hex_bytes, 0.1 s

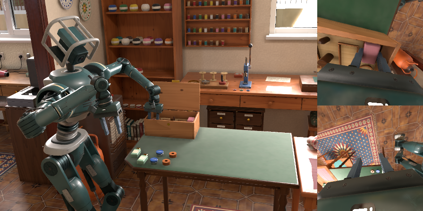R -220 608 1363, 18 98 -4, -95 18 26, 49. L -75 881 2098, -8 100 3, -96 -8 27, 39. Base. Camera 1740, -2 35 94, 100 5 0

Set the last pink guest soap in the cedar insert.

8008008008008008008CC800800800800800800813800800800
